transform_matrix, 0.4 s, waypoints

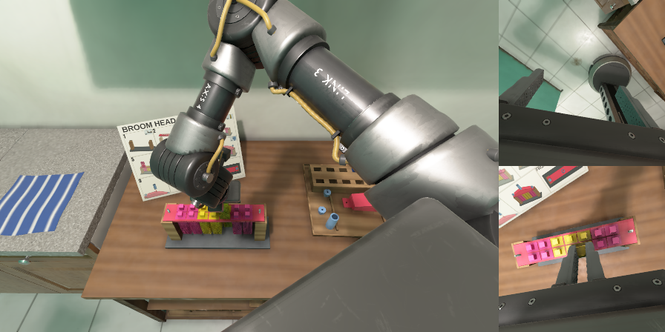R 455 -146 263, 36 -22 -91, -50 -86 0, 13. L 419 473 479, 0 0 -100, 0 -100 0, 110. Base. Head -30 50. Camera 116 -38 809, 56 -32 -77, -50 -87 0
right matrix: 0.783 -0.504 0.364 0.455 -0.454 -0.864 -0.218 -0.146 0.424 0.005 -0.905 0.263; gripper: 0.013
left matrix: 1.000 0.000 0.000 0.419 0.000 -1.000 -0.001 0.473 0.000 0.001 -1.000 0.479; gripper: 0.110
base: 0.000 0.000 0.000
head: -0.523 0.872

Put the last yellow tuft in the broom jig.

right matrix: 0.783 -0.504 0.366 0.456 -0.454 -0.864 -0.217 -0.147 0.425 0.004 -0.905 0.189; gripper: 0.000
left matrix: 1.000 0.000 0.000 0.420 0.000 -1.000 -0.001 0.473 0.000 0.001 -1.000 0.478
